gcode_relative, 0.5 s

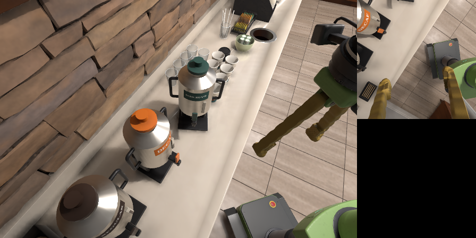R 315 409 581, 0 0 -100, 0 -100 0, 96. Camera 227 634 875, 53 -14 -83, -27 -96 -1

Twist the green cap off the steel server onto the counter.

G91 G1 X32.4 Y-1.7 Z-1.3 A0.1 B0.1 C0.0 S93.0
